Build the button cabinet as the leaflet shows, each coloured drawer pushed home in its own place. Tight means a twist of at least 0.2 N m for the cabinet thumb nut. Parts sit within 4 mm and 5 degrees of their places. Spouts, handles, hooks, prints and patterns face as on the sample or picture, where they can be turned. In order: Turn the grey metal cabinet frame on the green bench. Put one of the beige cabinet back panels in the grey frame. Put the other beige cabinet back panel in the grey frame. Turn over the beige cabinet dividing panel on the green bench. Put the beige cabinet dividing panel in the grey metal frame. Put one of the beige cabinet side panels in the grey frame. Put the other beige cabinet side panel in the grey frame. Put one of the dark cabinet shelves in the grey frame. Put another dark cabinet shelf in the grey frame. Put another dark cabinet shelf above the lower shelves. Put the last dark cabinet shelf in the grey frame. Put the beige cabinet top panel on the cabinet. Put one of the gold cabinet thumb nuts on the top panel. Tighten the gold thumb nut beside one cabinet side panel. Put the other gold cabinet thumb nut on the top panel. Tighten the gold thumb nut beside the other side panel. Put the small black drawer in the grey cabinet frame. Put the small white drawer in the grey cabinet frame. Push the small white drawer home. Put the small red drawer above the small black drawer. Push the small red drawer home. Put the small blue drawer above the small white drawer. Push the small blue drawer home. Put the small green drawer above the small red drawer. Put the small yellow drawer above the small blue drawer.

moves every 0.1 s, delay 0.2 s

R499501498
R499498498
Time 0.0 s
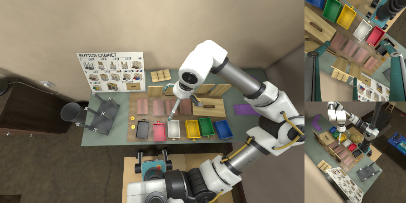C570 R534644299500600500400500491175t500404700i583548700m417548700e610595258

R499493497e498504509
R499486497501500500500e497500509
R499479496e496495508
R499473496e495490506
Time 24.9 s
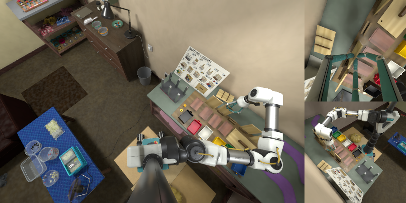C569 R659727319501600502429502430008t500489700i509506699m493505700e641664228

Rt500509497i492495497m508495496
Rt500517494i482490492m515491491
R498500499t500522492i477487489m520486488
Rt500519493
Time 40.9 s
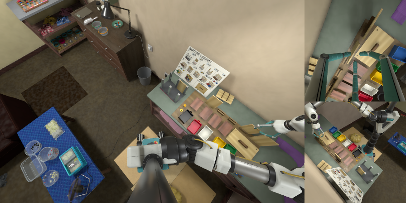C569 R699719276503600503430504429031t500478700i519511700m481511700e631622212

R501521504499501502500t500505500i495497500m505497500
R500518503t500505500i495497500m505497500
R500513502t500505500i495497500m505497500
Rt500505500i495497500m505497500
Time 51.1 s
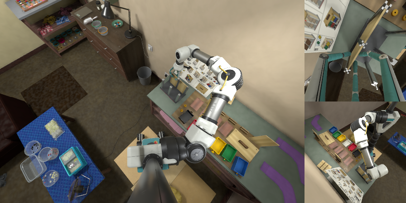C569 R553727394501600501424501435031t500476699i518511699m482511699e593622319

R499499498
hold
hold
hold
R499493498t500496501i503502501m497501500
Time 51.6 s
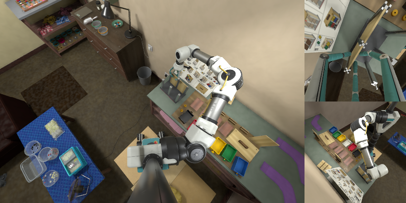C569 R553727394501600501424501435032t500478699i519511699m481511700e594622319

R499484497t500495501i505503501m495502500
R503470487500502500500t500496500
R510461475499504499500i502501500
R525461461499510499500
R540468453499516498500e541487461
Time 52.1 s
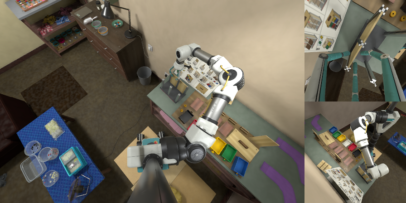C569 R553723393501600501424501435041t500473700i523513700m477513700e594620318

R556481453498522497500e546496458
R566491458498527497500e545504460
R572499464498530496500e541510463
R575504468498532496500
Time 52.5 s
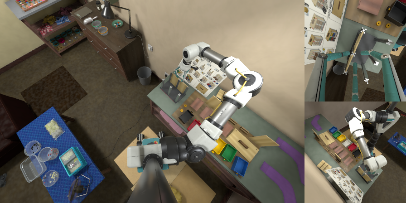C569 R565712381503600500415502447042t500473699i524514700m476514700e606613306

R576506470498532495500
R577507471499533494500
R577507471499533494500
R578507471500533494500e526519471
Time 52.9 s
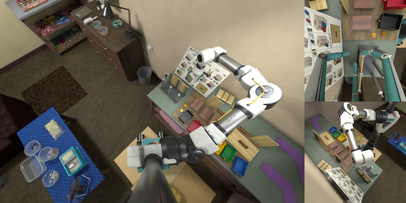C569 R585712372505600497404505474042t500473699i524514700m476513700e618615292

R578507472500532494500e525523472
R578508472500532494500
R577511473500531493500
R577514475500530493500
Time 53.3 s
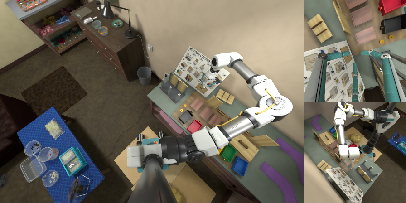C569 R614714362510599494402511514042t500473699i524513700m476513700e628619281

R576522481501526494500
R574530487501522495500
R570540495501515496500
R564548503500509497500
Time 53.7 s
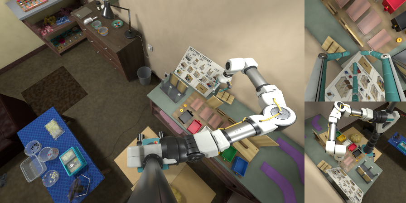C569 R638718355513599490412516545042t500473699i524513700m476513700e633626273

R558553508
R551554511500502498500
R539548511
R526540510
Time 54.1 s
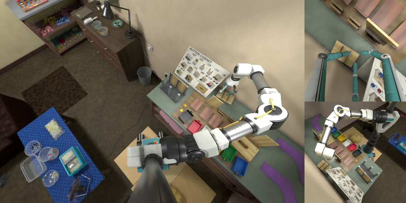C569 R660732356514598488420518557042t500473699i524514700m476513700e633632278

R513528507
R505517503
R501508500
hold
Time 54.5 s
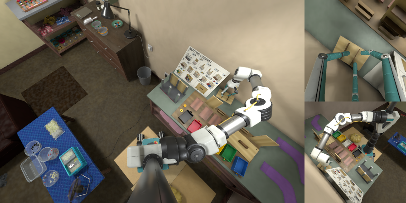C569 R671746359515598488420519557042t500473699i524513700m476513700e629639288

hold
hold
hold
hold
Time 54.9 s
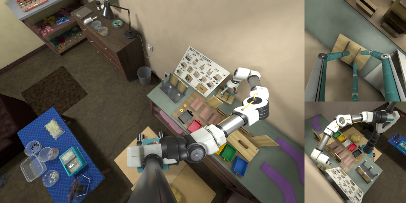C569 R672749360515598488420519557042t500473699i524513700m476513700e629640289

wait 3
Rt500504500i507505501m493505501
Rt500508498
Rt500508498i507504501m493504501
Rt500508498i508504501m492504501
Rt500508498i508504501m492504501
Rt500508498i508504501m492504501
